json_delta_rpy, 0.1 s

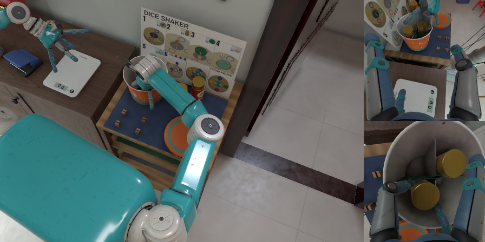R 505 92 122, 25 23 -94, 67 -75 0, 59, tips 0 -36 123, 96 0 109, 0 36 123, -96 0 109. L 418 352 239, 21 -67 -72, -53 -69 49, 126, tips 0 71 123, 96 0 109, 0 -71 123, -95 0 110. Camera -47 -351 1150, 41 21 -88, 51 -86 3

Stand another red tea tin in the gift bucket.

{"right": {"position": {"x": -0.7, "y": -6.1, "z": 13.1}, "rotation": {"roll": 0.8, "pitch": 0.4, "yaw": 0.7}}, "left": {"position": {"x": 5.7, "y": -15.9, "z": -1.9}, "rotation": {"roll": 1.4, "pitch": -0.3, "yaw": -0.3}, "grip": 0.84, "middle": {"middle_x": 0.0, "middle_y": 2.0, "middle_z": 0.5}}}
